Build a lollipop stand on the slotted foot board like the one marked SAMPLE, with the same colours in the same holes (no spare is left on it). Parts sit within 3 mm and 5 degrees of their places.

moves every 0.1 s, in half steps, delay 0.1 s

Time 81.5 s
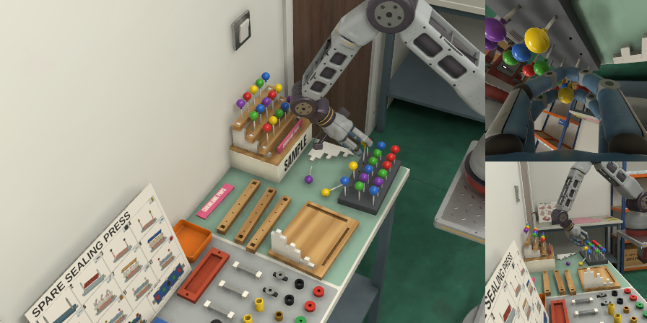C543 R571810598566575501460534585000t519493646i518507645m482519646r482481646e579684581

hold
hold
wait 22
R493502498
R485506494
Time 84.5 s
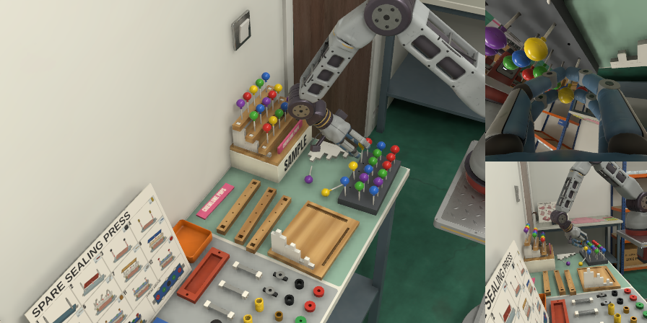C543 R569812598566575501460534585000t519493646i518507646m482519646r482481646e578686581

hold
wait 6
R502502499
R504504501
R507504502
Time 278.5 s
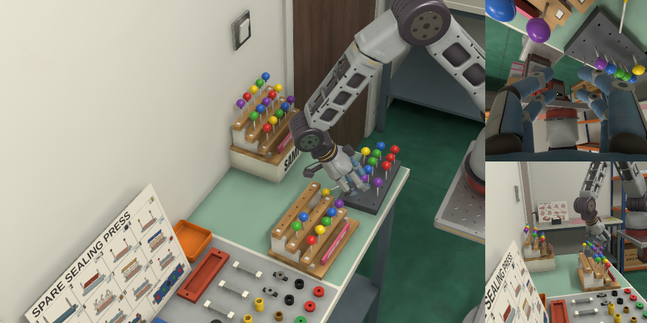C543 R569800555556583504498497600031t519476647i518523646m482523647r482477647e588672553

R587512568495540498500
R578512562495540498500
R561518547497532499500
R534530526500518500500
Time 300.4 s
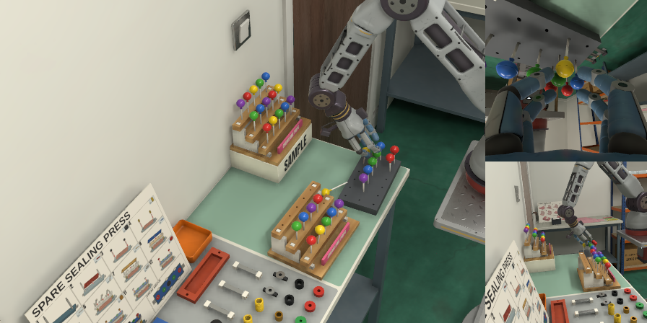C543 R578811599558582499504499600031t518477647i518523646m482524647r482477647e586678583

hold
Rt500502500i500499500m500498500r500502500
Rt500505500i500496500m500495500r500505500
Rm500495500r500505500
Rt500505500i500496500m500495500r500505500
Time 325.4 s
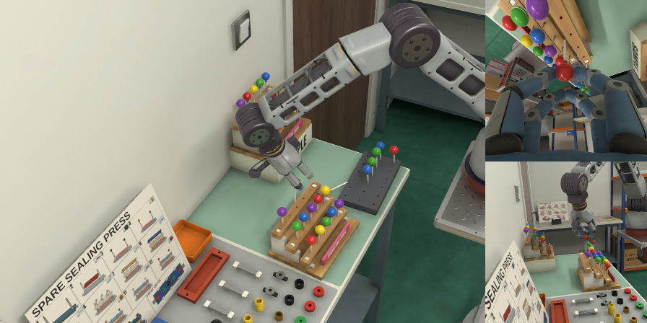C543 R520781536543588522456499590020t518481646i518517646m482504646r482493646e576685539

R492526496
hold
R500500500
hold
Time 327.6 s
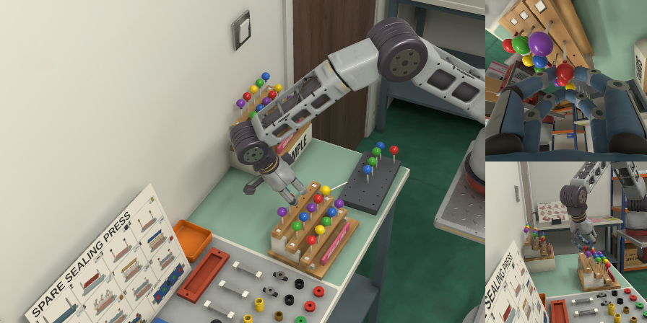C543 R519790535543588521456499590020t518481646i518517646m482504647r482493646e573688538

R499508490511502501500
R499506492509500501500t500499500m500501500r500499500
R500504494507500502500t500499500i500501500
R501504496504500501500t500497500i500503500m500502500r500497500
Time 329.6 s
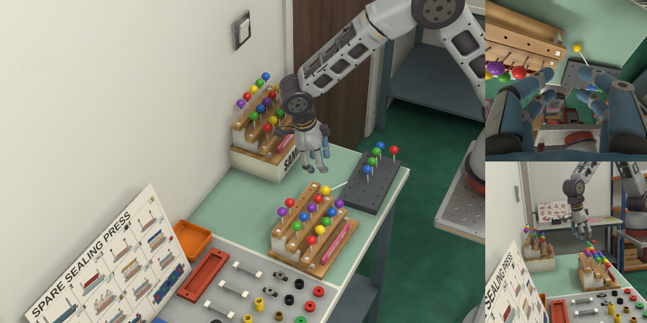C543 R539788565521598507531487594031t518476647i518523646m482523647r482477647e599664559

R540552560501562523500
R531576548501562521500
R523596536500560517500
R515606525501554515500
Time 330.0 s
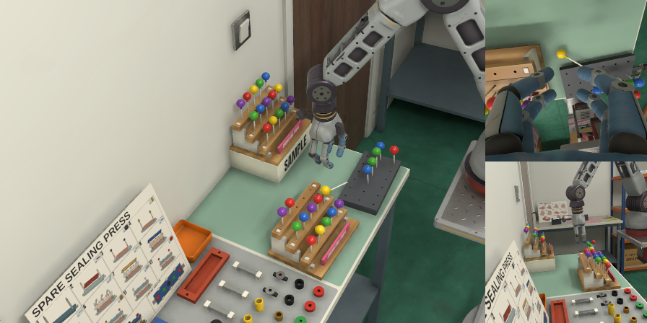C543 R546800576507600501569494572031t518476647i518523646m482523647r482477647e599665566

R512604515501548510500
R510586509501536508500
R504566505
R501538502
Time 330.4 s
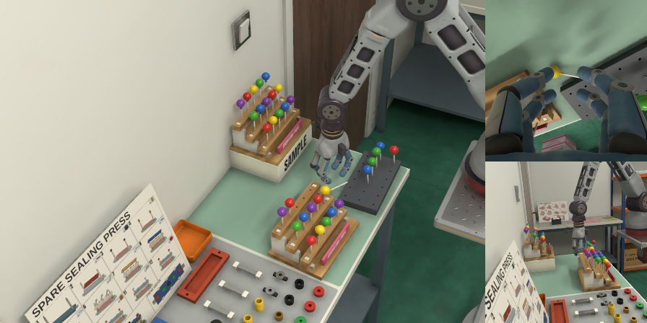C543 R548820579501600500588499548031t518476647i518523646m482523647r482477647e588673570

R498518501
hold
hold
hold
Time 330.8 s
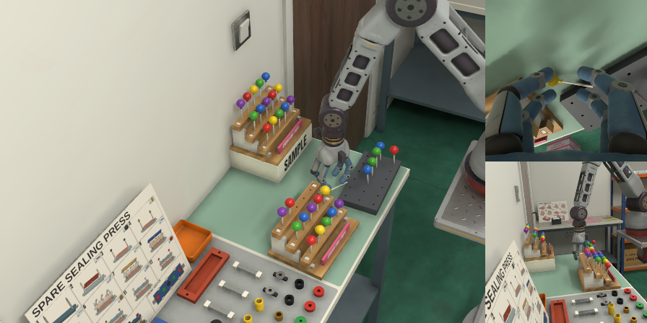C543 R548823579500600500588500548031t518476647i518523646m482523647r482477647e586674571

R499512498
R499522496
R499522496
R499512498
R500508500
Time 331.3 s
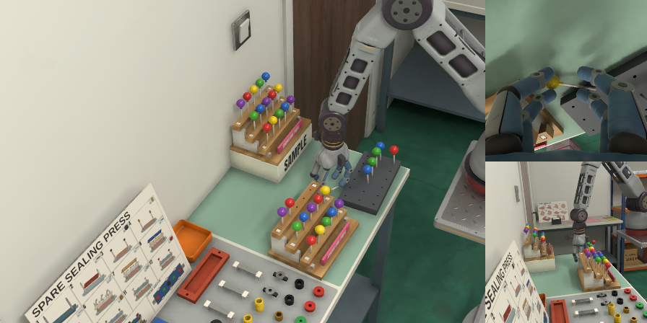C543 R548827579501600500588499548031t518476647i518523646m482523647r482477647e584677571

R498506501
R495500510
R489496518
R488496525
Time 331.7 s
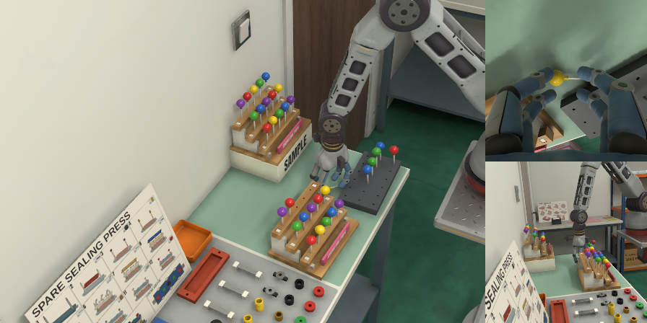C543 R547827580500600500588500548031t518476647i518523646m482523647r482477647e583677572

R486498526
R486500528
R486502526
R488504525
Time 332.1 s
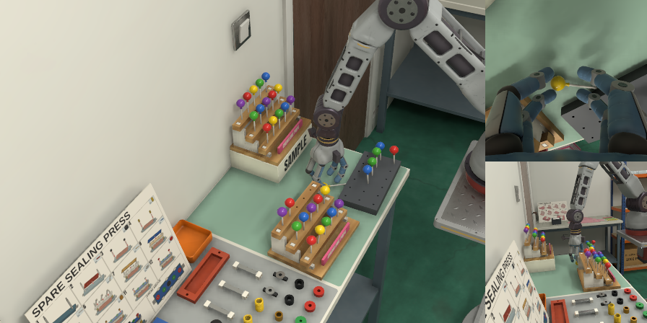C543 R545827585500600500588500548031t518476647i518523646m482523647r482477647e583678575

R487504524
R493500515
R496494506
R498486501
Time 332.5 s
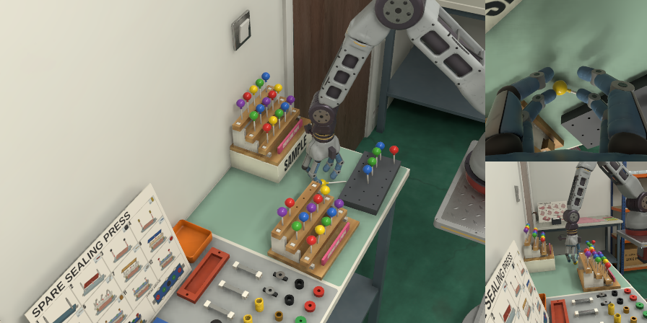C543 R542827589501600500588500548031t518476647i518523646m482523647r482477647e583679577

R500482500
R500484500
hold
hold
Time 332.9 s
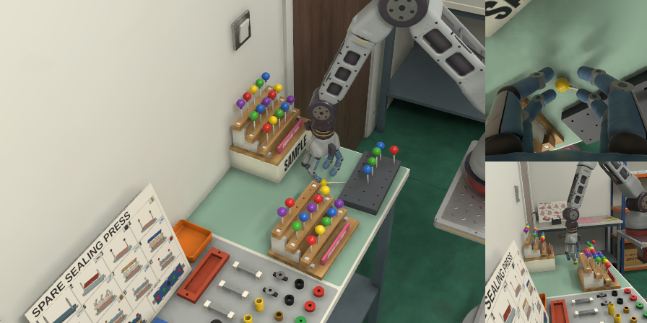C543 R542824589500600500588500548031t518476647i518523646m482523647r482477647e584677576

hold
R499490498500492500500t500498500i500502500m500502500r500498500
R497482497500480500500
R494482494500462500500
R491490492499448498500
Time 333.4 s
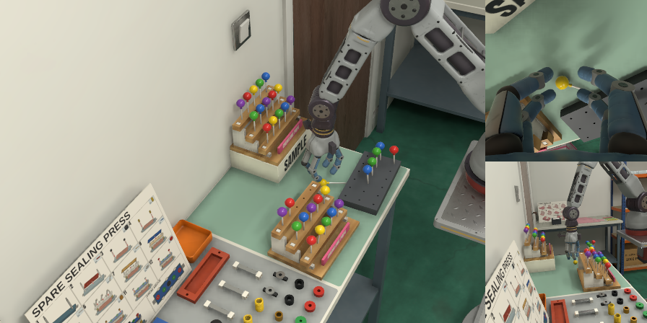C543 R542822589500600500583500556034t518475647i518525647m482525647r482475647e586676576

R492494490499440498500
R492496490499438498500
R493496492500438500500
R493496492499438498500
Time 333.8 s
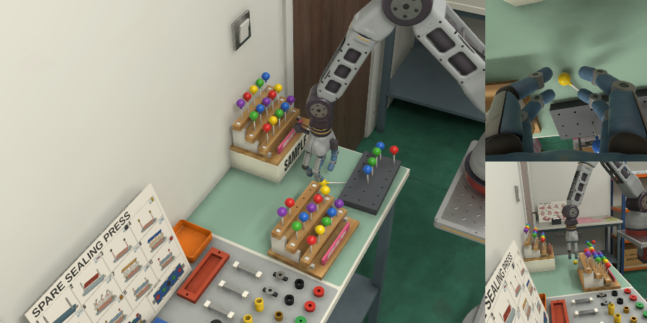C543 R540821587501600500554499584035t518474647i518525647m482525647r482475647e585676574

R493496492499438498500
R493498492499438498500
R494502494498444501500
R494506494498452501500
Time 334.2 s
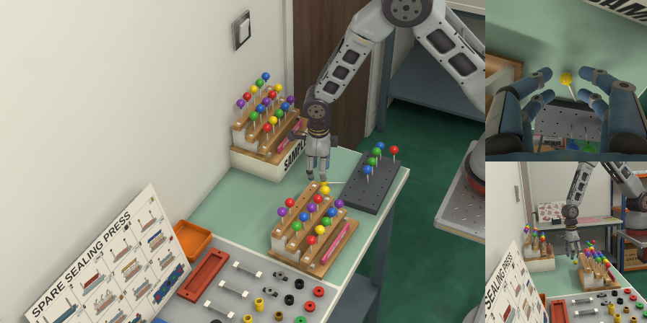C543 R539820585502600500514499599035t518474647i518525647m482525647r482475647e585676573

R494518496500470500500
R496528495
R499524498
hold
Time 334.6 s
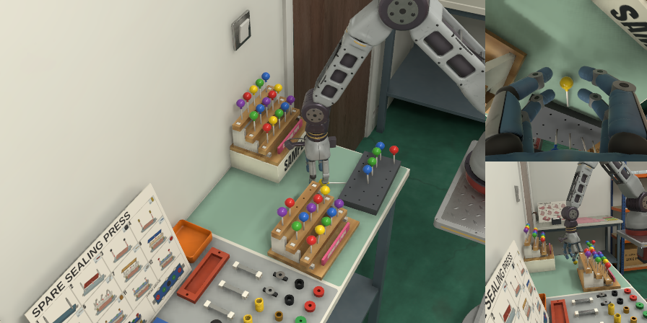C543 R538824584502600500496500600035t518474647i518525647m482525647r482475647e582679573

hold
hold
R501514502498500501500
R501528502498498501500
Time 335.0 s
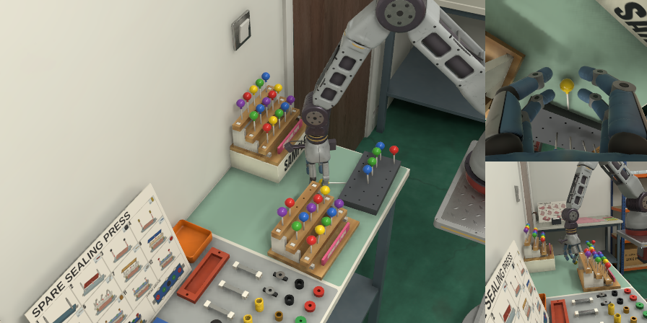C543 R538825584502600500496500600035t518474647i518525647m482525647r482475647e581679573

R501536502
R502530499
R500518500
hold
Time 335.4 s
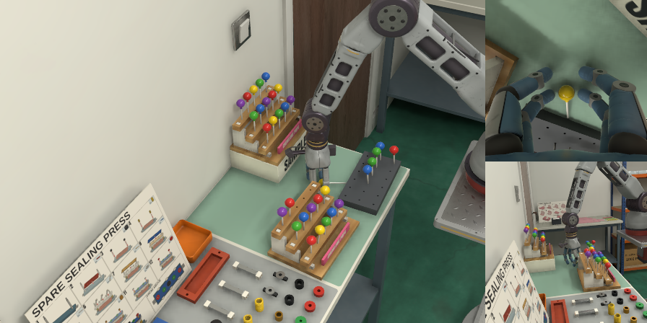C543 R538831584502600500495501600035t518474647i518525647m482525647r482475647e578683575

hold
Rt500502500i500498500m500497500r500502500
Rt500505500i500495500m500494500r500505500
Rt500505500r500505500
Rt500505500i500495500m500494500r500505500
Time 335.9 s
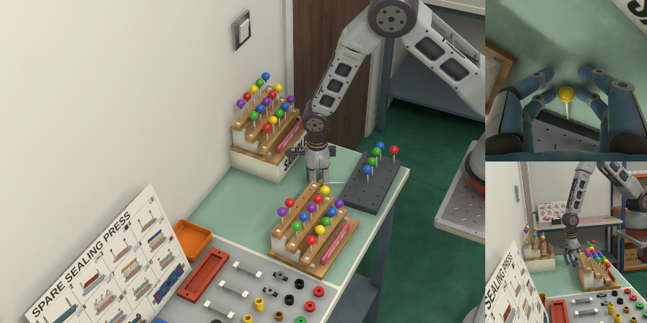C543 R538831584502600500495501600027t518478647i518522647m482521647r482478647e578683575

Rt500505500i500495500m500494500r500505500
Rt500505500i500495500m500494500r500505500
Rt500505500i500495500m500499499r500500499
Rt500505500i500495500r500500499
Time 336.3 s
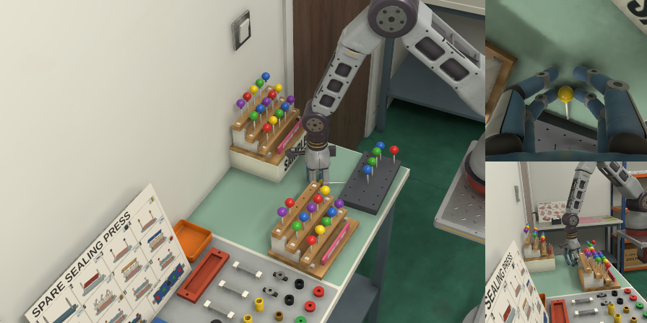C543 R538831584502600500495501600016t518484647i518516647m482518648r482480647e578683575

Rt500505500i500495500
Rt500505500i500495500
Rt500505500i500495500
Rt500505500i500495500
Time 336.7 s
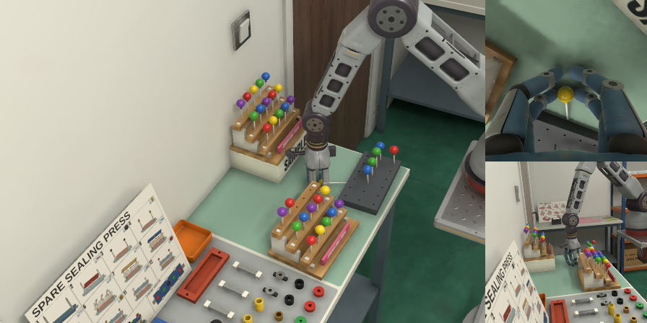C543 R538831584502600500495501600004t518491647i518511647m482519647r482479647e578683575

Rt500505500i500495500
Rt500504500i500495500
Rt500502499i500496498m500495499r500505499
Rt500505497i500491495m500490497r500510497
Rt500502498i500496497m500494498r500505498
hold
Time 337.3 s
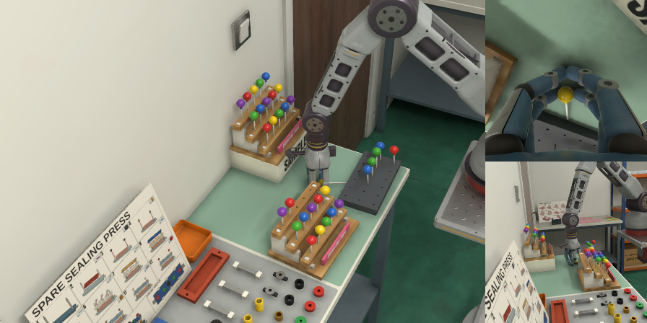C543 R538831584502600500495501600000t518494646i518507646m482517646r482480646e578683575

hold
Rr500505499
Rm500496499
hold
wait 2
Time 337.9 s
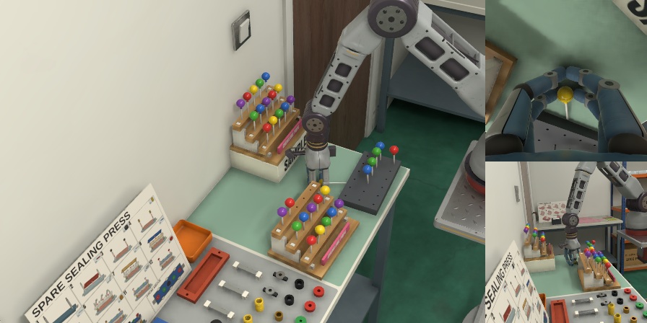C543 R538831584502600500495501600000t518494646i518507646m482517646r482480646e578683575

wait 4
R500474500
R499444498497496499500
R496418495489484498500
R494414489480472496500
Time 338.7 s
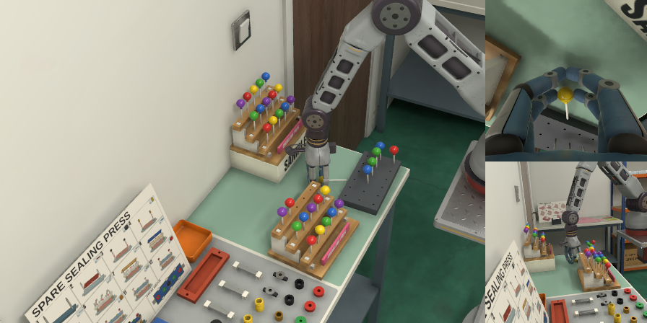C543 R538824584502600498493502600000t518494646i518507646m482518647r482480646e583678574

R489410480468460498500
R486414471457454504500
R481428464450452509500
R480442454450454513500
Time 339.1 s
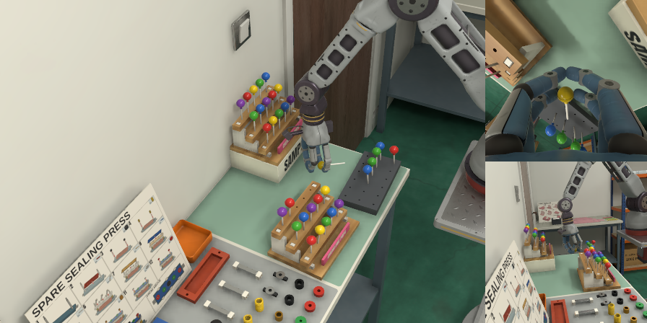C543 R536807579504597476466524591000t518494646i518507646m482518647r482480646e591672576

R478456448449454518500
R477462446449458524500
R475468447448460528500
R477470446447464531500
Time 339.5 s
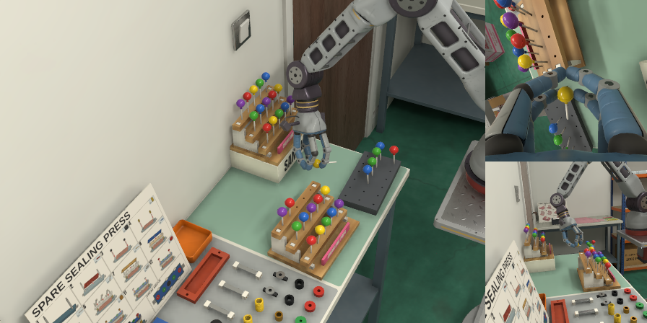C543 R532797568504584446437544564000t518494646i518507646m482518647r482480646e589675580

R478472448448466535500
R481474450448470539500
R481474450449474543500
R481474450450478545500
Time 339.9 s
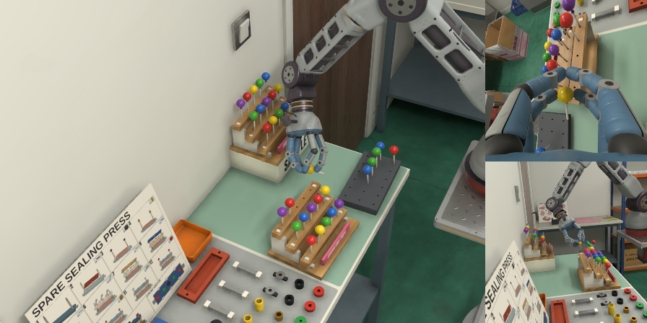C543 R527790557501562421415542532000t518494646i518507646m482518647r482480646e584681584

R481474450450482547500
R479476452453486548500
R483478455455490547500
R486482460462494543500
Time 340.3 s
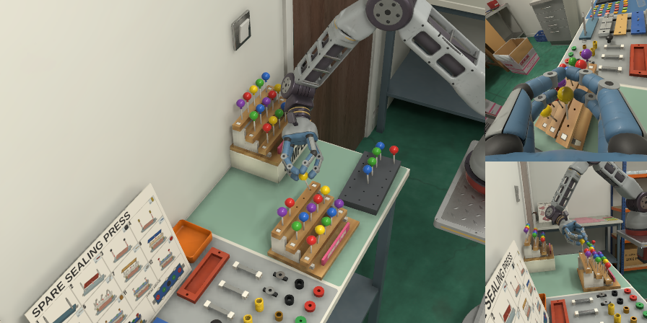C543 R523784547496533406402518511000t518494646i518507646m482518647r482480646e577688586

R490500472474498530500
R495516485485500518500
R498518494
hold
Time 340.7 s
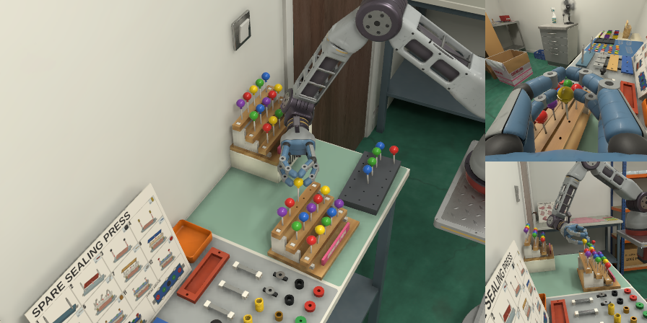C543 R521784541493516402400501508000t518494646i518507646m482518647r482480646e573694586

hold
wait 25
R499500496
R500500494
R500500494
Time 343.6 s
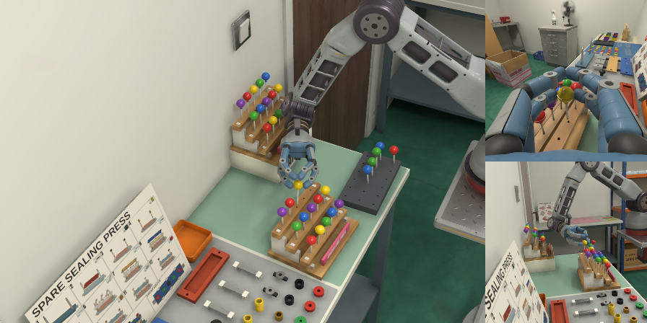C543 R521784541493516401400501508000t518494646i518507646m482518647r482480646e572694586

hold
hold
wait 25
R498502507
R496504514
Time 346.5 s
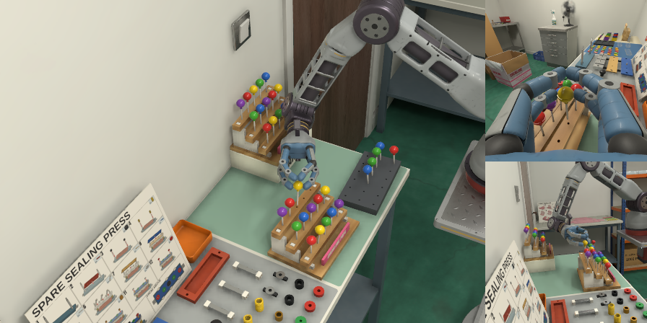C543 R521784540493516401400501508000t518494646i518507646m482518647r482480646e572694586

R498506513
R499504504
hold
hold
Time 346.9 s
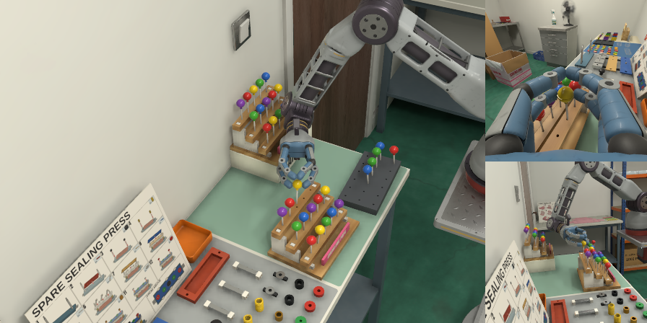C543 R521785542493515401400501508000t518494646i518507646m482518647r482480646e572695587

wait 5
R500502500
R501504497
R501506497
R501506497
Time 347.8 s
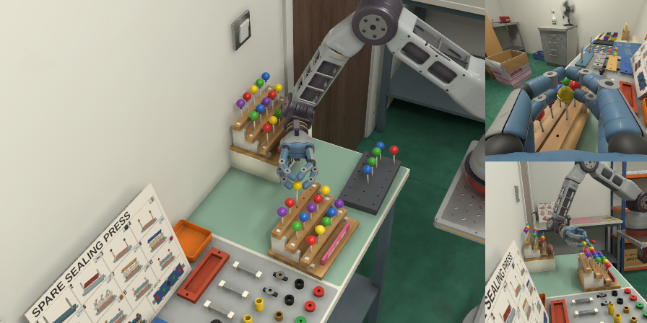C543 R521786542493516401400501508000t518494646i518507646m482518647r482480646e572695587

R499506498
R499506496
R499506496
R501506497
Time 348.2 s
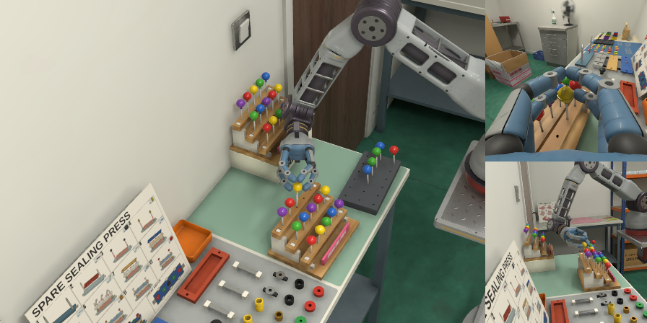C543 R521787541493516401400501508000t518494646i518507646m482518647r482480646e571696586

R500506500
R500506500
hold
hold
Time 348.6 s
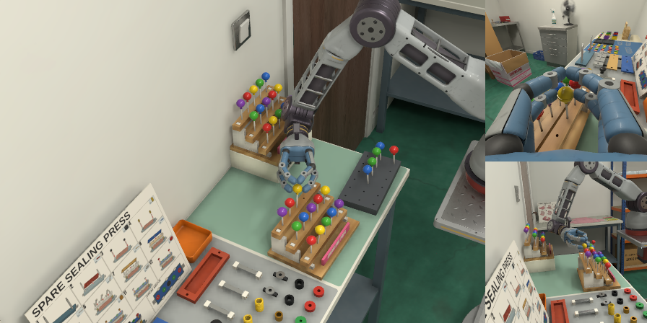C543 R521788541493516401400501508000t518494646i518507646m482518647r482480646e571697587

R500500500
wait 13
R499502498504500499500
R499504496508498497500
R498504494510498499500
R499506492511500501500
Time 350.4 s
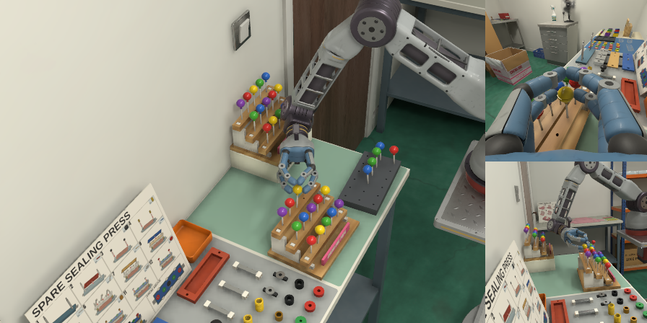C543 R520789541494520402400502507000t518494646i518507646m482518647r482480646e571696586

R502504493509500501500
R501504496506500500500
R499504498
R499504498
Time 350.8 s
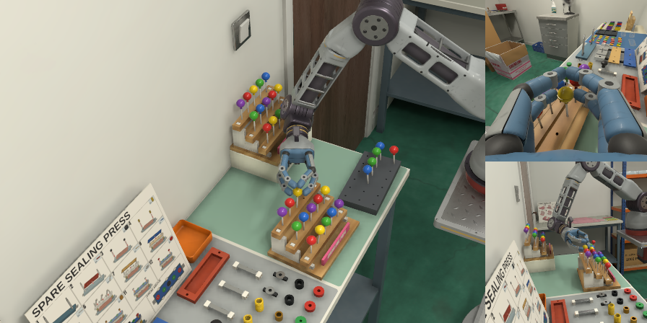C543 R521790540493524403400501507000t518494646i518507646m482518647r482480646e572694584

R500506500
hold
R500504500
R500504500
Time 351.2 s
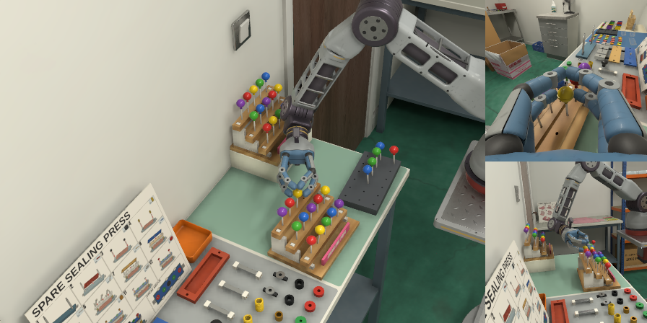C543 R521791540493524403400501507000t518494646i518507646m482518647r482480646e571695584

R500506500
R500498500
hold
hold
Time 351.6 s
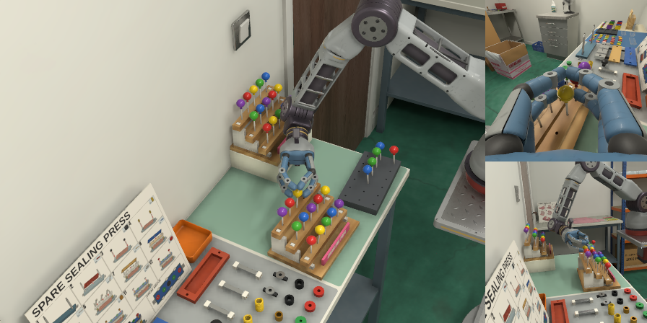C543 R521791540493524403400501507000t518494646i518507646m482517646r482481646e571695584

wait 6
Rt500502499i500497499
Rt500497500i500502500m500499499r500502499
Rt500488501i500511501m500503500r500498500
Rt500484500i500516500m500506500r500496500
Rt500486500
